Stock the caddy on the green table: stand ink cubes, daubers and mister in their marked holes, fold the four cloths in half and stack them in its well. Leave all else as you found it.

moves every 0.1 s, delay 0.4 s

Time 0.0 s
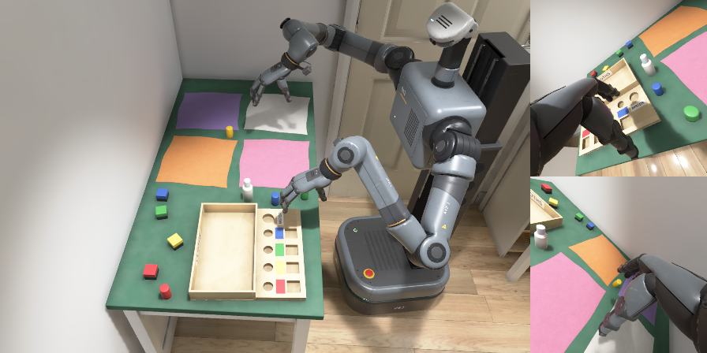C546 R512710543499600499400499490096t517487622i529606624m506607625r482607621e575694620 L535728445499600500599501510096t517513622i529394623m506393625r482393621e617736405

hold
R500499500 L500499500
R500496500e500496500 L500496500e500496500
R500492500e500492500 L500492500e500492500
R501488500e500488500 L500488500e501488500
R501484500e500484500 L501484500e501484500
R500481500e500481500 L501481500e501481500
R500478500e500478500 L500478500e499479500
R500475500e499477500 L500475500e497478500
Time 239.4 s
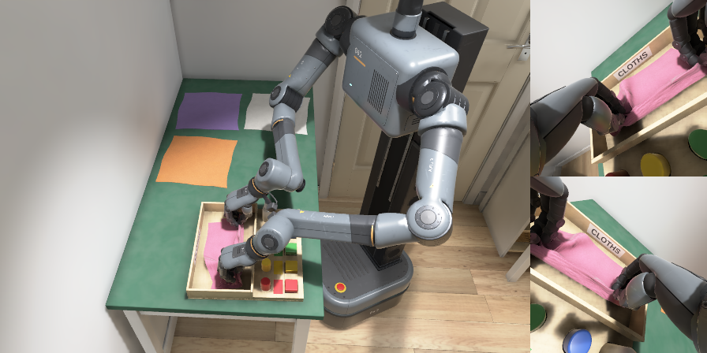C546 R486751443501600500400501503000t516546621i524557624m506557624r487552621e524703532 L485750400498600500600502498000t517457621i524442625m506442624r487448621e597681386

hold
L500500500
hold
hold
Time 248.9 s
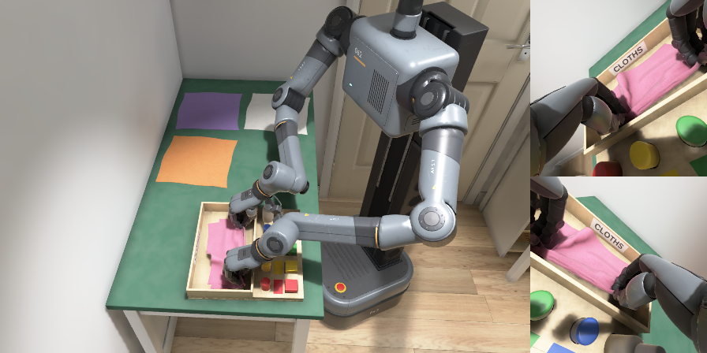C546 R489754443501600500400501503000t516545621i524557624m506557625r487554621e526705533 L488754400498600500600502498000t517457621i524442625m506442624r487448621e599682386

R497496500i500502500m500502500r500502500
R497495500
R497494499t500499500i500501500m500501500r500501500
R497495499
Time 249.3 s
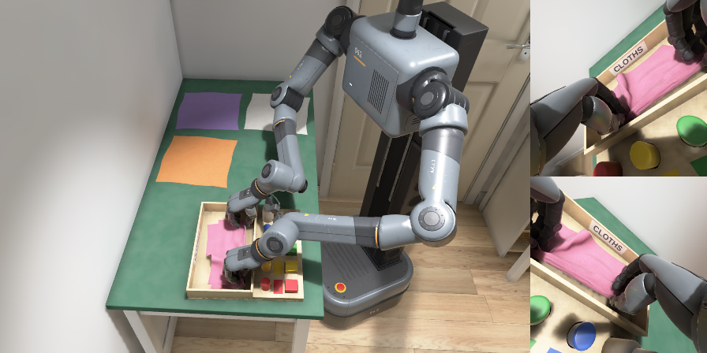C546 R488753443501600500400501503012t517532624i525561624m506561624r486561621e525703533 L488754400498600500600502498000t517457621i524442625m506442624r487448621e599682386

R497496500
R498497500
R499497500
hold
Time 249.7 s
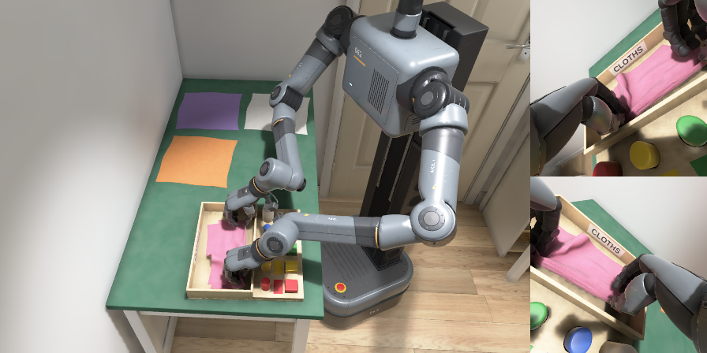C546 R487751443501600500400501503015t517531623i525562624m506562624r486563621e524703532 L488754400498600500600502498000t517457621i524442625m506442624r487448621e599682386

hold
hold
R499500500500497500500
R499500500500494500500
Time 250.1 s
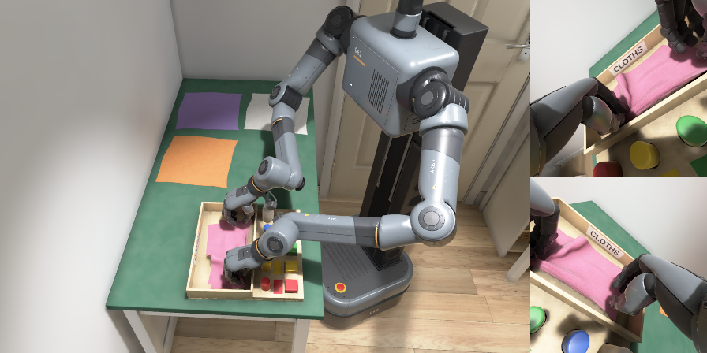C546 R486750442501600500400501503015t517531623i525563624m506563624r486563621e524702532 L488754400498600500600502498000t517457621i524442625m506442624r487448621e599682386

R499500501500492500500
R499500501500489499500
R498500500501486499500
R498500500501484498500
R498500500501483498500
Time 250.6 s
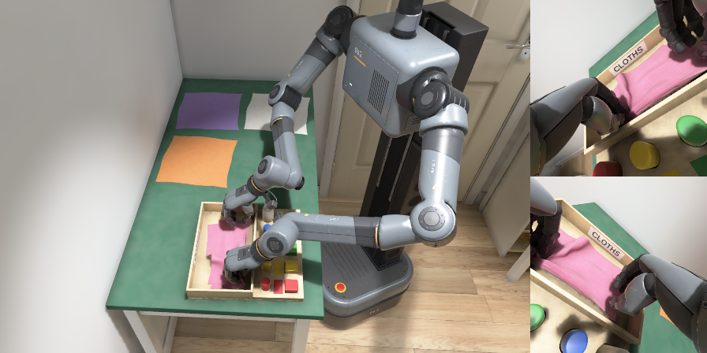C546 R486750442501600500400501498015t517531623i525563624m506563624r486563621e523702533 L488754400498600500600502498000t517457621i524442625m506442624r487448621e599682386

R497500501500483499500i500501500r500499500
R498500501500483499500t500504499i500499500m500499500e489493513
R498500501500483498500t500501500
R498500500500483498500t500503500
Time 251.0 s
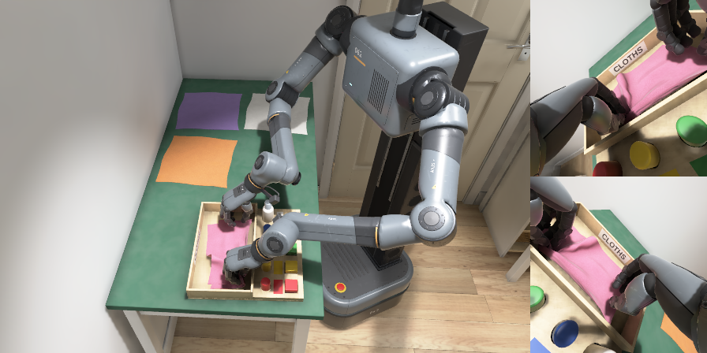C546 R485750443503600502402503479015t517531623i525563624m506563624r486563621e521701538 L488754400498600500600502498000t517457621i524442625m506442624r487448621e599682386

R498500500501483499500t500499500
R498500500501483499500t500502500i500499500m500499500
R498500500500483499500t500499500
R498501500500483498500
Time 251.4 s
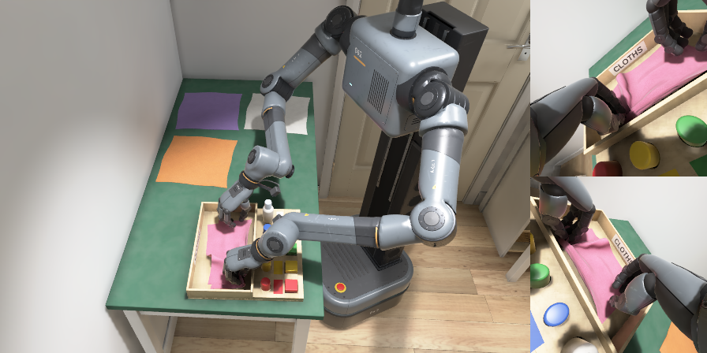C546 R484750443504600503411505454013t517533623i525562624m506562624r486562621e517699543 L488754400498600500600502498000t517457621i524442625m506442624r487448621e599682386

R498501501501483498500t500499500i500501500r500499500
R499501500501484499500i500500501
R499502500501484499500
R499502500501483499500i500499500
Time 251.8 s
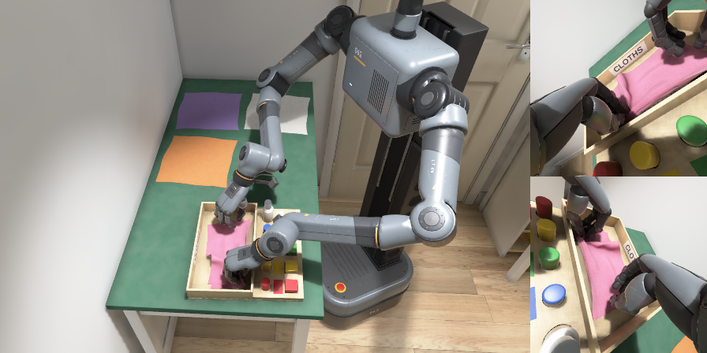C546 R483750443505600506426507433011t517533623i525561624m506561624r486562621e513696546 L488754400498600500600502498000t517457621i524442625m506442624r487448621e599682386

R499501500501483500500t500499500
R500502500501483500500t500501500
R500503500501483499500
R500503500502483499500
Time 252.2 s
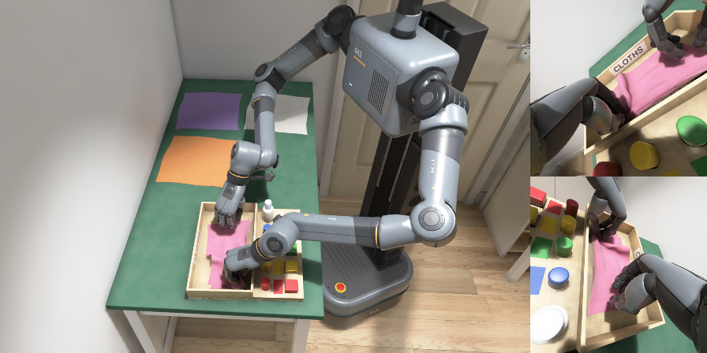C546 R482751443505599509445510417012t517532623i525561625m506561624r486561621e510692548 L488754400498600500600502498000t517457621i524442625m506442624r487448621e599682386

R500502500502483500500m500499500r500499500
R500502500501485500500t500502500i500498500
R500502500501488500500t500500501i500499500
R501502500501491500500e496493495
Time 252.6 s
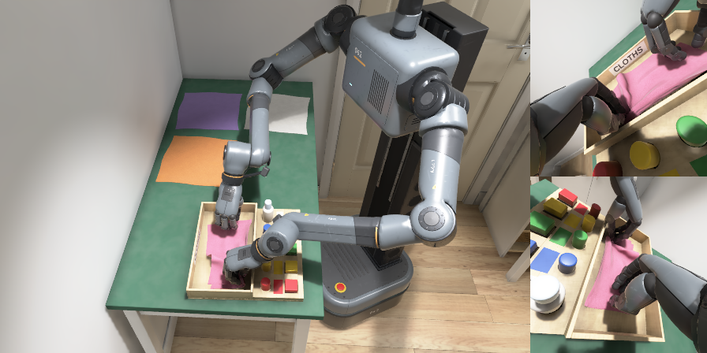C546 R482751443503599511466512407011t517533623i525561625m506561624r486561621e508688547 L488754400498600500600502498000t517457621i524442625m506442624r487448621e599682386

R501501500500494499500t500499500i500501500
R499500500500497499500
R499500500500499500500
hold
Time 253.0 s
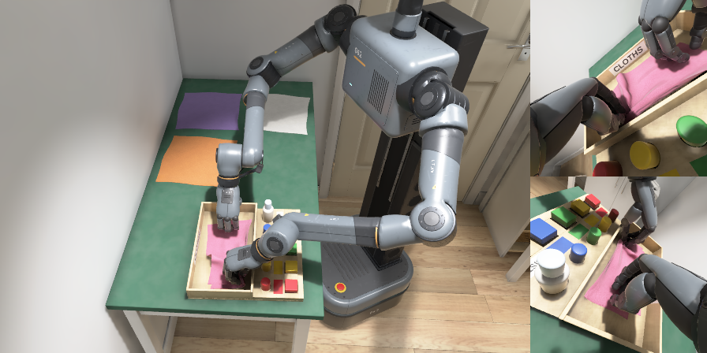C546 R482753443501599514491514401009t517534623i525559625m506560624r486560621e506685545 L488754400498600500600502498000t517457621i524442625m506442624r487448621e599682386

hold
hold
R501501500
R500502500
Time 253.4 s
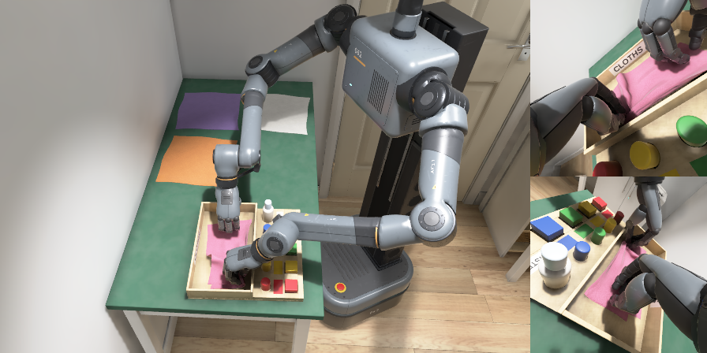C546 R482753443500599515497515401010t517533623i525560625m506560624r486560621e505683544 L488754400498600500600502498000t517457621i524442625m506442624r487448621e599682386

R500503500
hold
R500501501
R500501501
R500501500
R500500500
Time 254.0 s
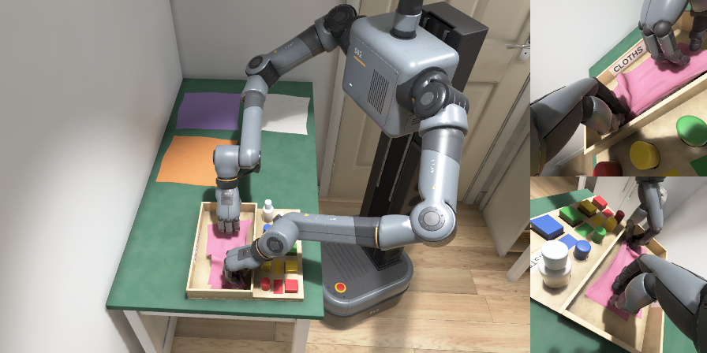C546 R482754443500599515497515401010t517533623i525560625m506560624r486560621e505684544 L488754400498600500600502498000t517457621i524442625m506442624r487448621e599682386

hold
hold
hold
hold
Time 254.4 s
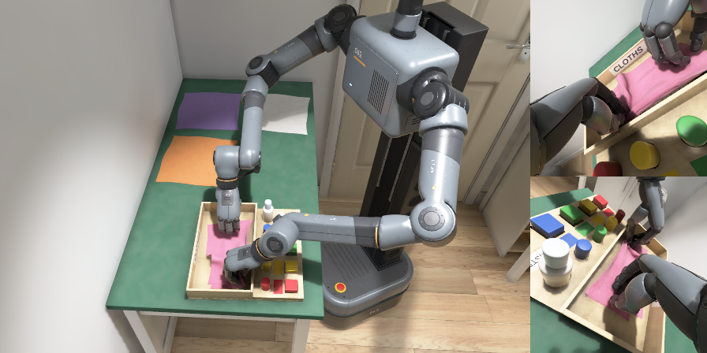C546 R482754443500599515497515401010t517533623i525560625m506560624r486560621e505684544 L488754400498600500600502498000t517457621i524442625m506442624r487448621e599682386

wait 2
R501500500
R502500501
R503501501
R503501501
R503501501
R503501502
R503501501
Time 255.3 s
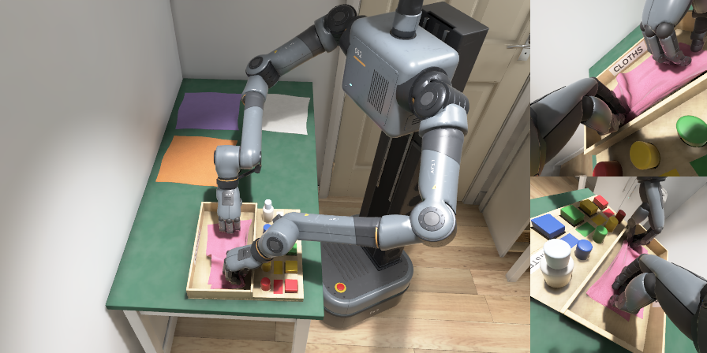C546 R483754443500599515497515401010t517533623i525560625m506560624r486560621e505684544 L488754400498600500600502498000t517457621i524442625m506442624r487448621e599682386

R503501501
hold
hold
R500500500
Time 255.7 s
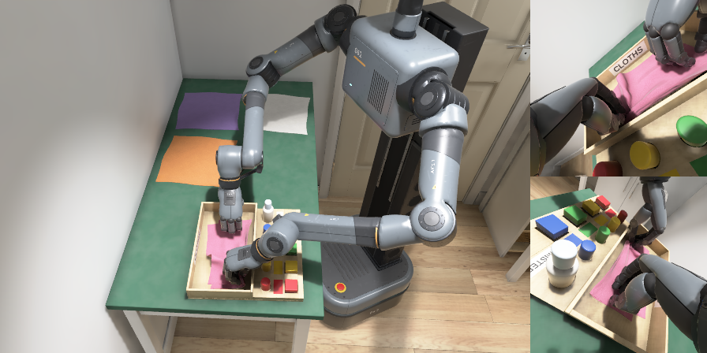C546 R484755444500599515497515401010t517533623i525560625m506560624r486560621e505684545 L488754400498600500600502498000t517457621i524442625m506442624r487448621e599682386

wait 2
R498500499
R496500498
R495499498
R495499498
R497500499
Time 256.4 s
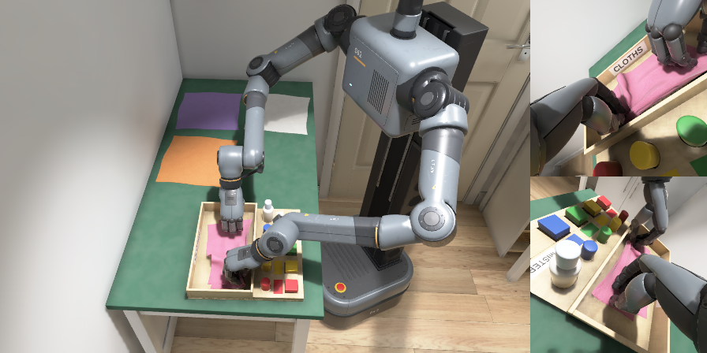C546 R484755444500599515497515401010t517533623i525560625m506560624r486560621e506685545 L488754400498600500600502498000t517457621i524442625m506442624r487448621e599682386

hold
hold
hold
hold
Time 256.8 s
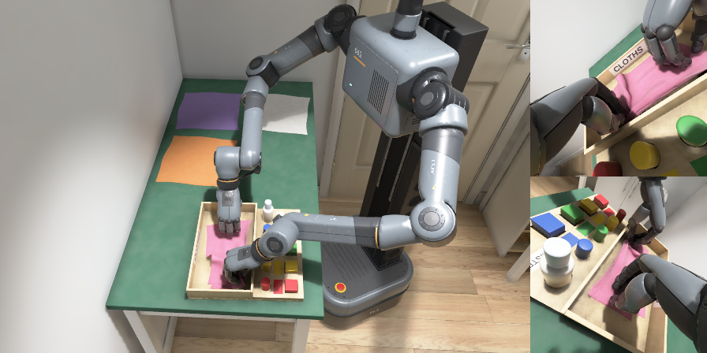C546 R482755443500599515497515401010t517533623i525560625m506560624r486560621e505684544 L488754400498600500600502498000t517457621i524442625m506442624r487448621e599682386

R500500500
hold
hold
hold
R500501500
hold
R500501500
R500501500
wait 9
R501501501
R502501501
R503501501
R503500501
R503500501i500502500
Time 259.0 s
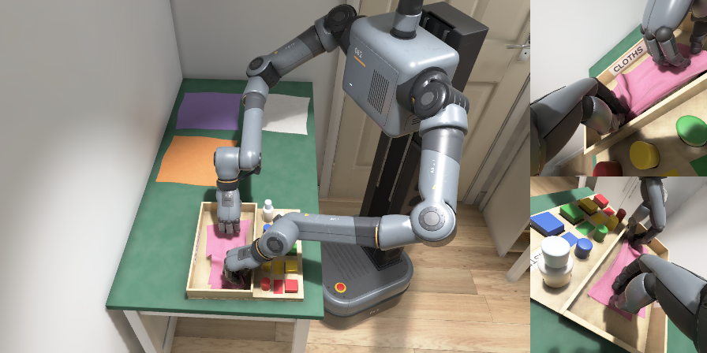C546 R482755443500599514497514401010t517533623i525560625m506560624r486560621e506684543 L488754400498600500600502498000t517457621i524442625m506442624r487448621e599682386

R503501501
R503501501i500501501
R503500501i500501501
hold
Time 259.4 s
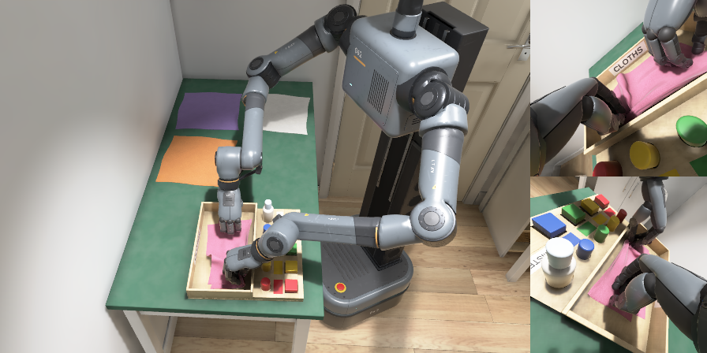C546 R483755443500599515497515401010t517533623i525560624m506560624r486560621e506685544 L488754400498600500600502498000t517457621i524442625m506442624r487448621e599682386

R501501500
R501501500
hold
hold
